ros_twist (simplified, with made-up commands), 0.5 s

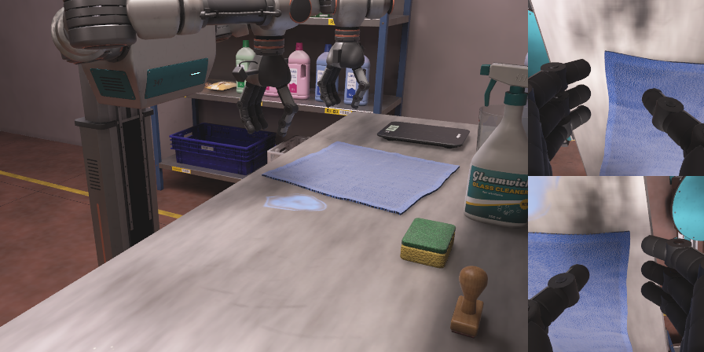R 494 -181 1018, 0 0 -100, -99 16 0, 45, tips 0 -33 145, 23 30 146, 0 30 146, -23 30 146. L 544 131 1018, 0 0 -100, 99 -17 0, 44, tips 0 32 145, 23 -30 147, 0 -30 147, -23 -30 147. Camera 968 -1075 1282, -45 82 -35, 88 48 0

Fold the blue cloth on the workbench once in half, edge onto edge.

right_twist: {linear: {x: 0.009, y: 0.029, z: -0.160}, angular: {x: 0.00, y: 0.00, z: -0.02}}
right_gripper: {position: 0.035}
right_thumb: {thumb_x: 0.000, thumb_y: -0.001, thumb_z: 0.001}
right_index: {index_x: 0.000, index_y: 0.005, index_z: 0.001}
right_middle: {middle_x: 0.000, middle_y: 0.005, middle_z: 0.001}
right_ring: {ring_x: 0.000, ring_y: 0.005, ring_z: 0.001}
left_twist: {linear: {x: 0.005, y: -0.019, z: -0.158}, angular: {x: 0.00, y: 0.00, z: 0.00}}
left_gripper: {position: 0.033}
left_thumb: {thumb_x: 0.000, thumb_y: 0.003, thumb_z: 0.000}
left_index: {index_x: 0.000, index_y: -0.004, index_z: 0.000}
left_middle: {middle_x: 0.000, middle_y: -0.004, middle_z: 0.000}
left_ring: {ring_x: 0.000, ring_y: -0.004, ring_z: 0.000}
